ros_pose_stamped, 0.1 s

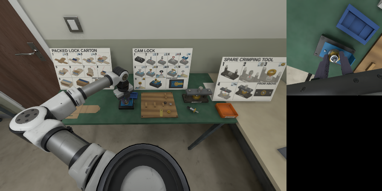R 685 115 55, -1 0 -100, 63 -78 0, 26. Base. Head 0 50. Camera 247 0 633, 64 0 -77, 0 -100 0
pose: {position: {x: 0.6850, y: 0.1150, z: 0.0555}, orientation: {x: -0.942, y: -0.335, z: 0.003, w: 0.001}}
gripper: {position: 0.0260}
base: {forward: 0.0000, left: 0.0000, turn_left: 0.000}
head: {pan: -0.002, tilt: 0.872}

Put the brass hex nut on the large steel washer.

pose: {position: {x: 0.6850, y: 0.1150, z: 0.0545}, orientation: {x: -0.997, y: -0.080, z: 0.004, w: -0.003}}
gripper: {position: 0.0000}
base: {forward: 0.0001, left: 0.0000, turn_left: 0.000}
